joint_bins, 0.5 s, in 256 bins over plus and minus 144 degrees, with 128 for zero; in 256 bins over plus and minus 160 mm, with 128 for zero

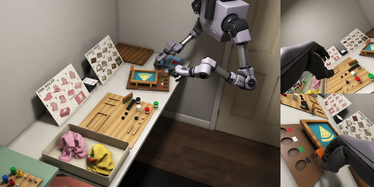R joints -42 30 101 11 -22 22, 231 -432 96, 0 0 -100, 100 -5 0, 36, tips 15 21 124, 23 72 126, 5 72 125, -11 40 66, -27 37 59. L joints -9 30 136 64 -57 -25, 434 181 411, 34 -41 -84, -54 65 -54, 40, tips 15 -19 124, 23 -74 126, 5 -74 125, -11 -40 66, -27 -38 59. Torso joints 763. Base. Camera 1238 1596 1450, -30 -75 -59, -93 37 1

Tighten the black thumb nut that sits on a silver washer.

132 141 126 183 118 62 96 128 128 128 128 128 128 128 128 128 128 128 128 128 128 128 128 128 128 128 128 128 106 128 128 128 128 128 128 128 128 128 128 128 128 128 128 128 128 128 128 128
